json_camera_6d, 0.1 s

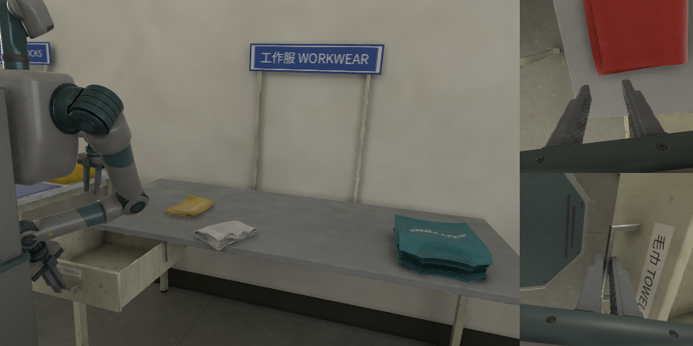R -695 396 1230, 7 81 59, 28 -58 76, 10. L -774 80 1632, -16 96 25, 95 22 -23, 45. Base. Camera 1375, 5 -97 -22
{"right": {"position": [-0.695, 0.396, 1.230], "rotation": [-0.956, -0.111, 0.271, 0.284, -0.581, 0.763], "gripper": 0.010}, "left": {"position": [-0.774, 0.080, 1.632], "rotation": [0.279, -0.196, 0.940, 0.946, 0.222, -0.235], "gripper": 0.045}, "base": [0.000, 0.000, 0.000]}

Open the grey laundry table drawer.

{"right": {"position": [-0.693, 0.396, 1.228], "rotation": [-0.958, -0.104, 0.268, 0.278, -0.576, 0.768], "gripper": 0.000}, "left": {"position": [-0.774, 0.080, 1.632], "rotation": [0.279, -0.196, 0.940, 0.946, 0.222, -0.234], "gripper": 0.045}, "base": [0.000, 0.000, 0.000]}
